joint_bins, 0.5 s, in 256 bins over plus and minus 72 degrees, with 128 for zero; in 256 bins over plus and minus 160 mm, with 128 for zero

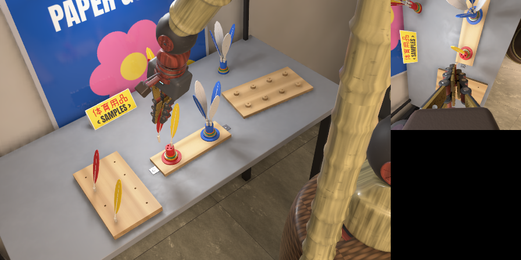R joints -35 2 31 108 -4 20 99, 477 310 194, 26 16 -95, -83 -47 -31, 0. Torso joints 285. Base. Camera -275 441 873, 69 -20 -70, -34 -94 -7

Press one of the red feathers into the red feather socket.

127 125 132 130 112 128 161 0 128 128 128 128
